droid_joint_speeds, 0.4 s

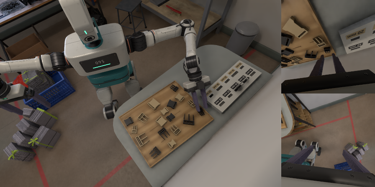R joints 154 66 -116 106 -56 115 -138, 330 -350 232, 0 0 -100, 0 -100 0, 128. L joints 108 100 -103 121 -113 57 -147, 481 480 56, 69 7 -72, -11 99 0, 35. Torso joints 175. Base. Camera 746 157 833, -50 2 -87, 23 97 -11

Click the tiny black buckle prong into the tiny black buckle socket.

[0.00, 0.00, 0.00, 0.00, 0.00, 0.00, 0.00, 0.00, -0.07, 0.00, -0.07, 0.00, -0.09, -0.12, 0.06, 0.73, 0.000, 0.000, 0.000, 0.000]
